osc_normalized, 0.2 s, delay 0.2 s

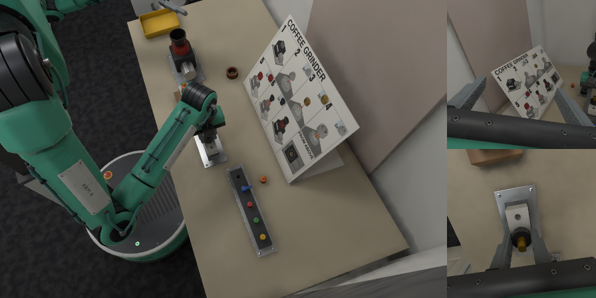R 377 -233 73, 0 0 -100, 98 -18 0, 29. L 525 72 326, 44 -90 -7, -85 -39 -36, 110. Base. Camera 231 -695 944, 17 41 -90, 87 -50 -6

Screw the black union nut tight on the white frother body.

[-0.001, 0.000, 0.004, 0.005, -0.005, -0.003, 0.20, 0.000, 0.000, 0.000, 0.000, 0.000, 0.000, -1.00, 0.000, 0.000, 0.000]
